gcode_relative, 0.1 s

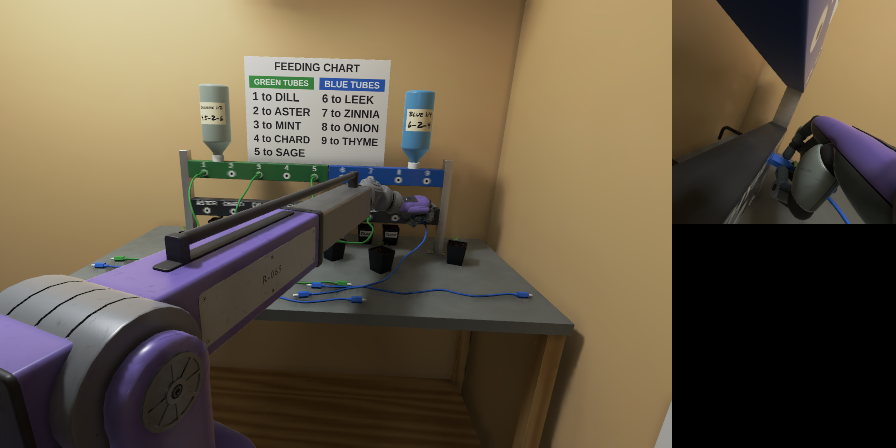R 974 -98 109, 51 -28 -81, 37 -78 50, 0, tips 17 34 106, 19 59 104, 7 31 73, -8 28 69, -17 29 61. Base. Camera -89 -281 402, 87 40 -28, 42 -91 3

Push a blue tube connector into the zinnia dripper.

G91 G1 X-2.4 Y0.8 Z3.2
M100 (thumb) -0.1 -2.4 -0.4
M100 (index) -0.6 2.6 0.2
